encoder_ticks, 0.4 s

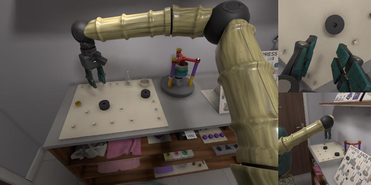R joints 115 10 78 94 -65 -83 36, 663 181 148, -1 -1 -100, -69 73 0, 40. Torso joints 509. Base. Head -3 41. Camera 135 -5 526, 75 -4 -66, -5 -100 0
3358,2166,2938,3115,1308,1107,2454,40,509,0,0,2048,2016,2517

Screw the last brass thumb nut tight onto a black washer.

3316,2063,2952,3051,1280,1124,2347,40,510,0,0,2048,2016,2516
